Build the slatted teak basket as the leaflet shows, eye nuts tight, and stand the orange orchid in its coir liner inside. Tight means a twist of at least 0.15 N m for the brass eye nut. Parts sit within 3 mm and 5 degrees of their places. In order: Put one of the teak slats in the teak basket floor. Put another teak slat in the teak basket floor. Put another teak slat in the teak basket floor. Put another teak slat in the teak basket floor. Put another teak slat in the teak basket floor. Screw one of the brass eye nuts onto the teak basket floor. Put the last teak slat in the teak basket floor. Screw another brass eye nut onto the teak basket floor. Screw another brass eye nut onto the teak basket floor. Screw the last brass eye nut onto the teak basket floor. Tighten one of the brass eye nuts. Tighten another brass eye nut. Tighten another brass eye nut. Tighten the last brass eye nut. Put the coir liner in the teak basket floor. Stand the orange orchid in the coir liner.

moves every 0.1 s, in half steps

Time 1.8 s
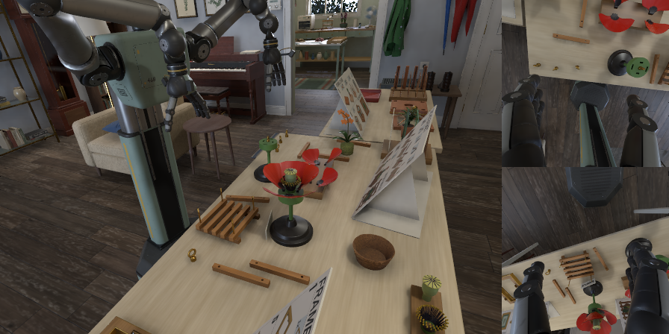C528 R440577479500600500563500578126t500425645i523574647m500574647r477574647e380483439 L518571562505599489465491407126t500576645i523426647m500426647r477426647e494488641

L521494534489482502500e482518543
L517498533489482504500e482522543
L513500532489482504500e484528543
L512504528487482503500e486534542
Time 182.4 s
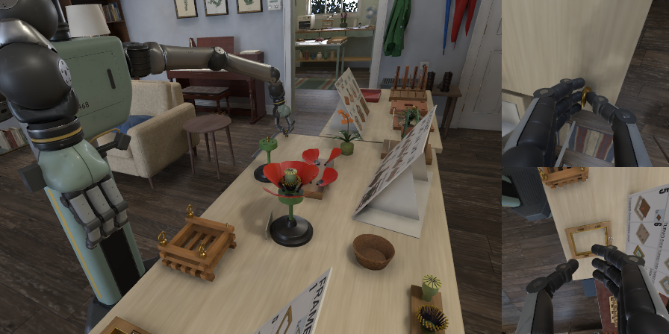C528 R431573339499600498586500449020t500480645i523518647m500518646r477518647e357490344 L535644607520598491410522537001t500510645i523491647m500491647r477488646e456544581

Li500505500m500505500r500505500
Li500504500m500505500r500505500
Lt500500499r500505500
Lt500498499i500501500m500502499r500500499
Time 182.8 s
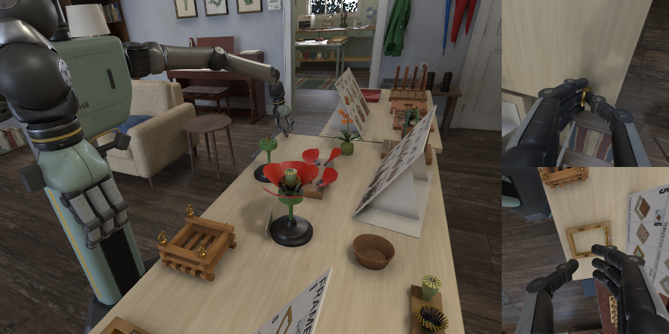C528 R431573339500600498586500449020t500480645i523518647m500518646r477518647e357490344 L535643607520598491410522537000t500507645i523495647m500494647r477494647e456544581

Lt500494497i500502499m500503498r500501499
L497496497t500493497
L497484497t500494498
L497466495t500495498
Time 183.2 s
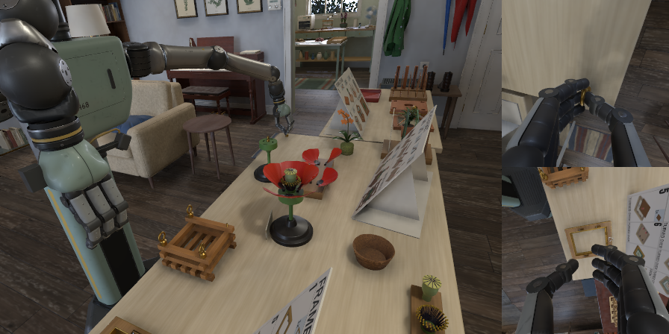C528 R431573339499600498586500449020t500480645i523518647m500518646r477518647e357490344 L535642607520598491410522537000t500504644i523497646m500493647r477494646e456543581

L491442477t500495498i500501499m500504498r500501500
L484424453500502500500m500505498
L478422427500504500500
L473432407500504500500t500494498i500501500m500506498r500502500
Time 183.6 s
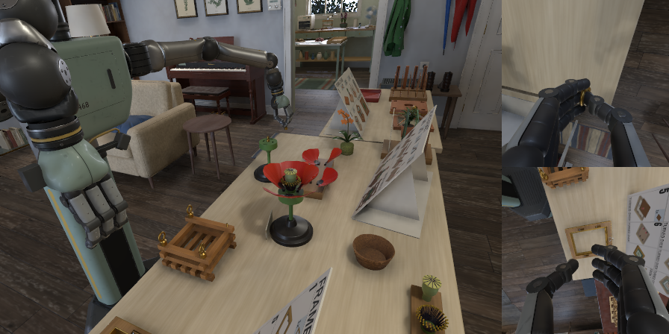C528 R431572339499600498586500449020t500480645i523518647m500518646r477518647e357490344 L532627595520597491410522538000t500503644i523498645m500493647r477494646e448535590

L469440396500504500500t500493497i500502500r500502499
L470444394500504502500t500492496i500503499m500507497r500503499
L468446394500504502500t500492496i500503499m500509497r500503499
L465450395500504502500t500491496i500503499r500503499e493486504
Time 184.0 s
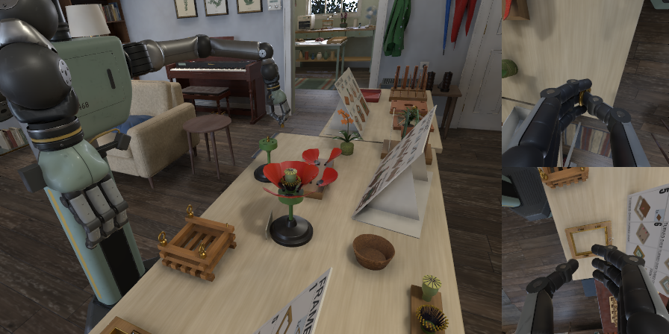C528 R431573339499600498586500449020t500480645i523518647m500518646r477518647e357490344 L525615573520598491412522541000t500501643i523500644m500493647r477497645e441532596

L464450393498506501500t500491495m500510496e498486500
L462448392498506501500t500492496e508486494
L461450396500504502500t500491495i500502499m500511495r500502499
L461448394500504500500
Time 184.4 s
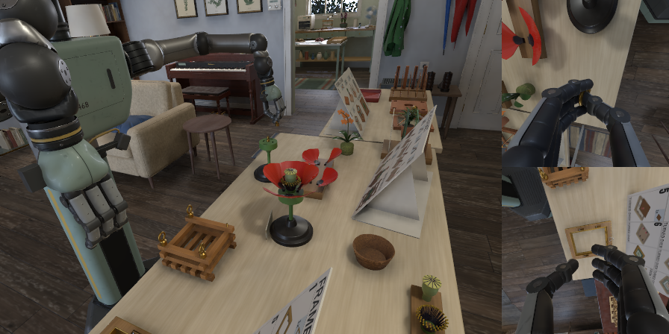C528 R431572339499600498586500449020t500480645i523518647m500518646r477518647e357490344 L517605550519598490413522544000t500500643i523502644m500493647r477499644e441529596

L461452396500504500500m500512495
L459452396498506501500t500490495
L459454394e537468464
L460458390500504502500e541452458
